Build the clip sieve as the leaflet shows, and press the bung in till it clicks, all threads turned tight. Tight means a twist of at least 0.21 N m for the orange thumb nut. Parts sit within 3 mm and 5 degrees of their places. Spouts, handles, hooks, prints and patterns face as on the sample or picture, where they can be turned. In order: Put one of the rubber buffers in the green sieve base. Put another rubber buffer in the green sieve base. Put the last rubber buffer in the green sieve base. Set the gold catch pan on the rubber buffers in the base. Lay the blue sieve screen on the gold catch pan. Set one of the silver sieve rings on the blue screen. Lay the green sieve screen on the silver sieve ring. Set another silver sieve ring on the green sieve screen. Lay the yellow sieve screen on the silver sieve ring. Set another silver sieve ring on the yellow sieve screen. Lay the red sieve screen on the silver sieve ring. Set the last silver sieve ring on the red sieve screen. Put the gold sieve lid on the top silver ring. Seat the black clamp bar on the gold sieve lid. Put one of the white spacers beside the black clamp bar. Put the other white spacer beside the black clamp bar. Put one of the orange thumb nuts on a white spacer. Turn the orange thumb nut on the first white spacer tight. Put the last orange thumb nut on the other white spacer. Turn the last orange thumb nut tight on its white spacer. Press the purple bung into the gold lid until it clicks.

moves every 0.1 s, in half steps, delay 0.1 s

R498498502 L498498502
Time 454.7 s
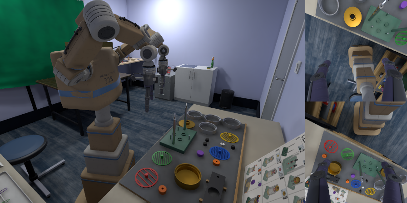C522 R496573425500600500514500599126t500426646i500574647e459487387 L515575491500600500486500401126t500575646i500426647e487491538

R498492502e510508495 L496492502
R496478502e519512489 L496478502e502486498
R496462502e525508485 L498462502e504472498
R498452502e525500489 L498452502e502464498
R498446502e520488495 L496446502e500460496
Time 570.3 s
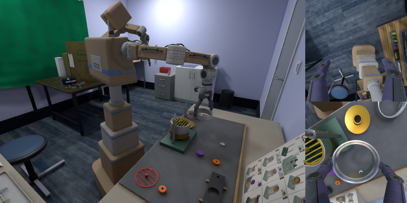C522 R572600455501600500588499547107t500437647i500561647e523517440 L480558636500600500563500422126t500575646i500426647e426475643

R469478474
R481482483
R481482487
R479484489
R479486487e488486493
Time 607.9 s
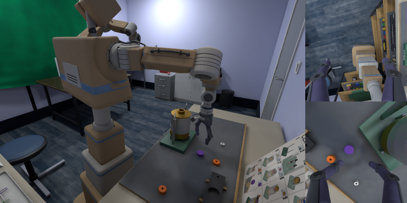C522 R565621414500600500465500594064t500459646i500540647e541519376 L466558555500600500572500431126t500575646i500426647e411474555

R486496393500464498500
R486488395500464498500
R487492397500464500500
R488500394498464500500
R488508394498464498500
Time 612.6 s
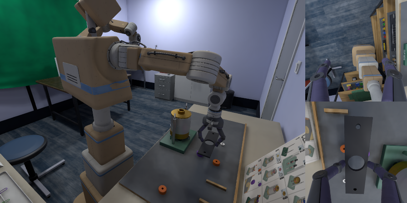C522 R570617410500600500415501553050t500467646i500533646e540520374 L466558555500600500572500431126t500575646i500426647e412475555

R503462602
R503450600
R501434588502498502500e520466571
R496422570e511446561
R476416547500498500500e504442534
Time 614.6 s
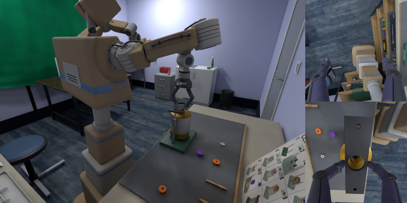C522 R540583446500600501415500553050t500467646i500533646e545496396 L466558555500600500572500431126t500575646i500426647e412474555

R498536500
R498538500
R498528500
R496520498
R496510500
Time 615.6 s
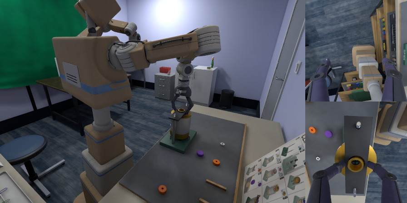C522 R540594447500600501415499553050t500467646i500533646e547502398 L466558555500600500572500431126t500575646i500426647e412474555

Rt500498500i500502500
Rt500496500i500504500
Rt500494500i500507500
Rt500494500i500508500
Rt500497500i500508501
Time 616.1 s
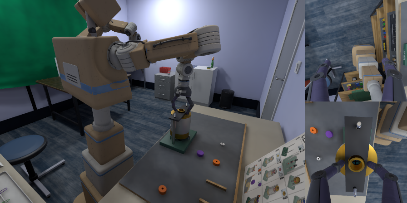C522 R540594446500600500415500553060t500460646i500537646e547502399 L466558555500600500572500431126t500575646i500426647e412474555

Rt500499500i500507501
R496488500
R496472500
R496470500i500499500
R496482500i500497500
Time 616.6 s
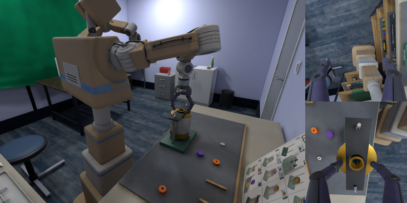C522 R540592446500600500415500553069t500459646i500544647e547500398 L466558555500600500572500431126t500575646i500426647e412474555

hold
hold
hold
R504476500500502500500t500512500i500489500
R514456499500504500500i500488500
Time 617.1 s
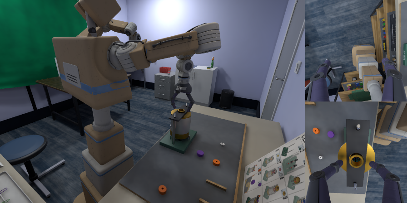C522 R541588447500600500415500553062t500461646i500540647e546499398 L466558555500600500572500431126t500575646i500426647e412474555

R536460498500508500500t500512500i500488500e494480492
R560478499500512500500t500502499i500496499
R580506496500516500500t500508498i500488497
R588532489500518500500t500503500i500495499
R583554482500520498500t500509498i500488497
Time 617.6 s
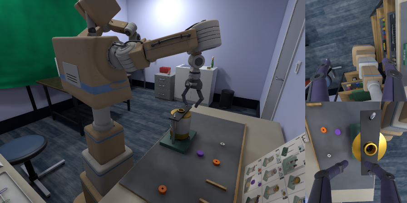C522 R556585446499600500421499562034t500474645i500525645e546497396 L466558555500600500572500431126t500575646i500426647e412474555

R573570474500522498500t500501500i500498500
R546580464500522498500t500498501i500503501
R526588453500522496500i500505502e505560484
R503586442500520496500e500564462
R486584431500520498500e491560452 Le506504498
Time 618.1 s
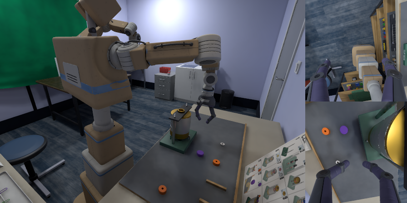C522 R570606436499600500435500576033t500475646i500524646e548509396 L466558555500600500572500431126t500575646i500426647e411474555

R476570423502518498500
R471560415502518498500
R471546407500518498500
R473534401500518500500
R474520395500518500500
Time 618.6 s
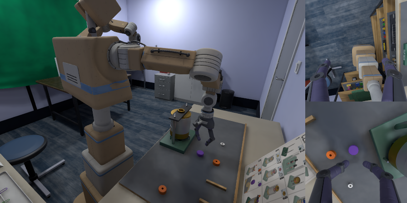C522 R564625410500600500451500587033t500475646i500525646e540520375 L466558555500600500572500431126t500575646i500426647e411475555

R478508395500516500500
R482500391500516500500
R486494395500518498500
R486490393500518498500
R486488395500518500500
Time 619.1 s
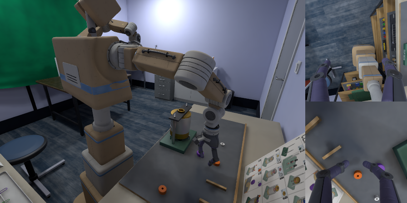C522 R560626384500600500464500593033t500475646i500525646e528520360 L466558555500600500572500431126t500575646i500426647e412475555

R484492395500518500500
R480498393498518500500
R478500391498514500500
R476498395500512500500
R476498393500512500500
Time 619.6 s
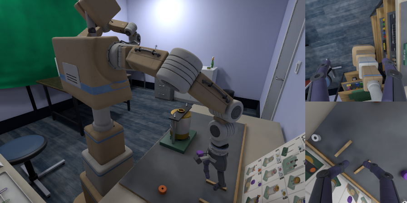C522 R555625354500600500479500598033t500475646i500525646e516518349 L466558555500600500572500431126t500575646i500426647e412475555

R478500395498510500500e485508491
R479500397498510498500e488510495
R479502405500510498500
R484502427500508500500
R489506448
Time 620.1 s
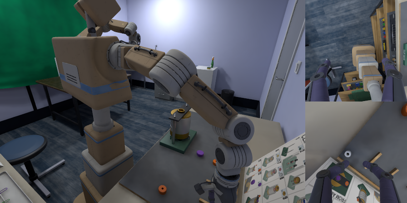C522 R550627327500600501489499599033t500475646i500525646e512519347 L466558555500600500572500431126t500575646i500426647e412475555

R493508472498502498500
R498508492
R498504498
hold
R496496502
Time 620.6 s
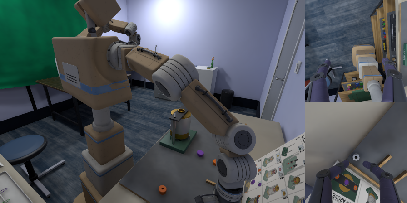C522 R550629322500600500490500600033t500475646i500525646e513522348 L466558555500600500572500431126t500575646i500426647e412475555

hold
hold
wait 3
Re508496504
Re517484509
R496496500e521482511
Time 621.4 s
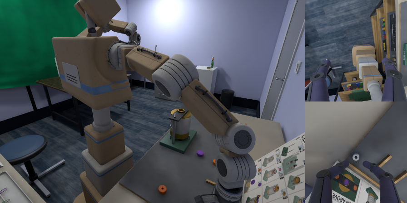C522 R550629322500600500490500600033t500475646i500525646e515520349 L466558555500600500572500431126t500575646i500426647e412475555

Re521486511
Re521488511
Re521490511
Re521492513
hold
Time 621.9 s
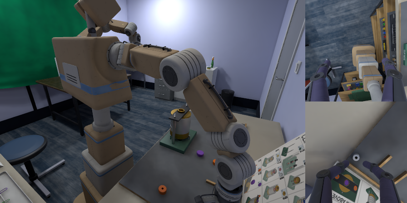C522 R549629322500600500490500600033t500475646i500525646e519517351 L466558555500600500572500431126t500575646i500426647e412475555

Re521500513
hold
Re521504517 Le504500496
hold
Re515506513 Le504500494
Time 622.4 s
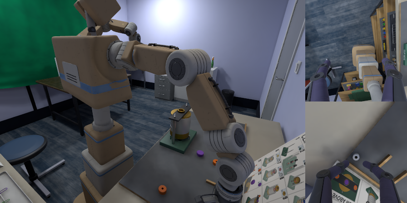C522 R550629322500600500490500600033t500475646i500525646e523516355 L466558555500600500572500431126t500575646i500426647e412474555

hold
Re513508511 Le502500496
hold
hold
Re508510508 Le502500498
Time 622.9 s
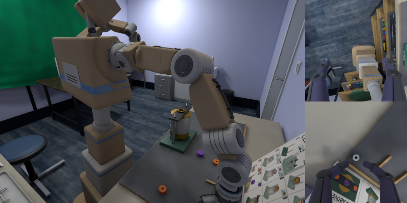C522 R549629322500600500490500600033t500475646i500525646e526517357 L466558555500600500572500431126t500575646i500426647e411474555

hold
hold
R498510500500500500500
R496524498
R496530500
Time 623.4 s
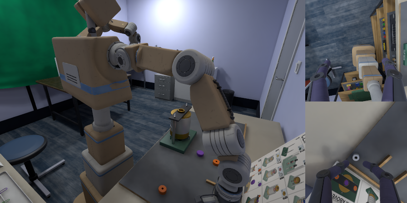C522 R549631322500600500490500600033t500475646i500525646e527522359 L466558555500600500572500431126t500575646i500426647e412474555

R496532500
R496526500e494536500
R496520500e492526496
R496508498
hold
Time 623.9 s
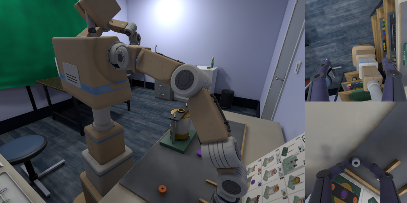C522 R549639322500600500490500600033t500475646i500525646e526529359 L466558555500600500572500431126t500575646i500426647e412474555

hold
hold
Rt500505500i500496500
hold
Rt500505500i500496500
Rt500505500i500496500
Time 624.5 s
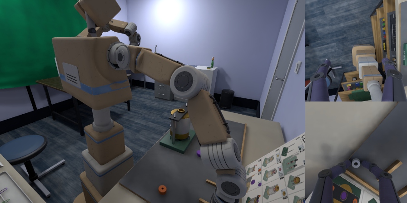C522 R549639322500600500490500600026t500479646i500522646e526529359 L466558555500600500572500431126t500575646i500426647e412474555

Rt500505500i500496500
Rt500505500i500496500
Rt500501500i500500501
Rt500503499i500494498
Rt500507497i500487495
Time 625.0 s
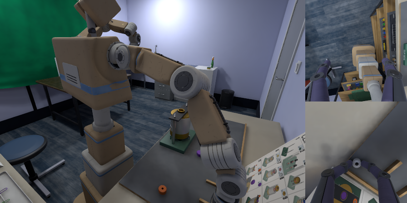C522 R549639322500600500490500600020t500483646i500519647e526529359 L466558555500600500572500431126t500575646i500426647e412474555

Rt500510495i500483493
R498492508t500510496i500485494
R499484522t500511496i500485494
R502478542
R501476566
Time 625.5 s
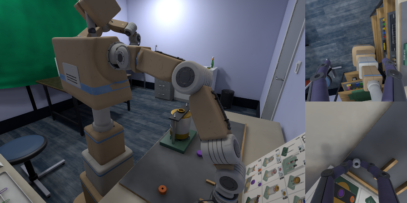C522 R550637326500600500490500600016t500485645i500517646e528522359 L466558555500600500572500431126t500575646i500426647e412474555

R501476588t500510496
R501478600
R504478608
R504480606
R504480606
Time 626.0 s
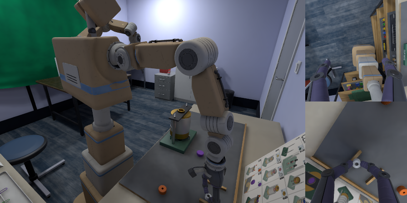C522 R551632351500600500490500600016t500485645i500517646e529510360 L466558555500600500572500431126t500575646i500426647e412474555

R506480606500502500500
R504480610500506502500
R500484606502508502500
R502484606502508500500
R506478606500508500500
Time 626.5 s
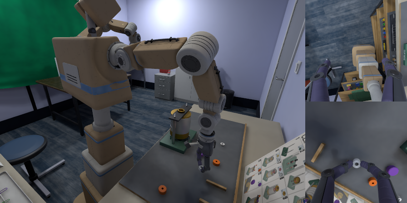C522 R553627380500600500494500600016t500485645i500517646e530509361 L466558555500600500572500431126t500575646i500426647e412474555

R508470604500506500500
R512464604500504500500
R515460599
R517458597500502502500
R515458585
